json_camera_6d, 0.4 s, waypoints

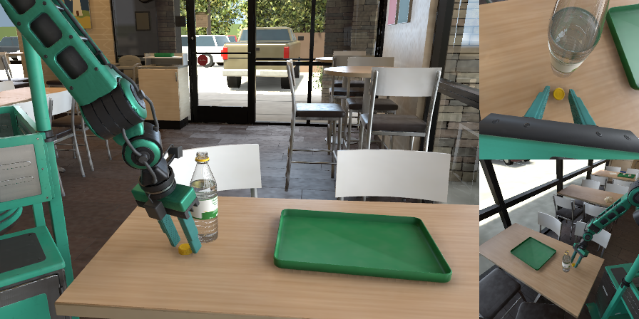R -122 187 888, 21 78 60, 86 14 -48, 48. Camera 1212, -1 -96 -30
{"arm": {"position": [-0.122, 0.187, 0.888], "rotation": [0.460, -0.614, 0.642, 0.864, 0.142, -0.484], "gripper": 0.048}}

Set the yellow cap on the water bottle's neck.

{"arm": {"position": [-0.122, 0.186, 0.888], "rotation": [0.461, -0.613, 0.642, 0.863, 0.142, -0.484], "gripper": 0.008}}
